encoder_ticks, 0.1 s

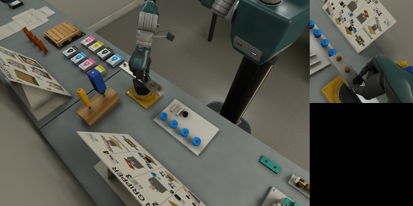R joints 124 68 -127 123 -98 44 -155, 482 -177 151, 0 0 -100, 84 55 0, 11, tips 15 27 125, 15 63 126, 7 44 74, -10 40 66, -22 39 60. Torso joints 639. Base. Camera 731 334 765, -28 -50 -82, -83 56 -6
3454,2818,598,3449,927,2547,287,11,15,27,125,15,63,126,7,44,74,-10,40,66,-22,39,60,639,0,0,2048

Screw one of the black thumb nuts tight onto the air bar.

3453,2818,598,3449,928,2547,286,0,16,37,122,17,55,123,7,44,72,-10,40,64,-21,39,58,639,0,0,2048
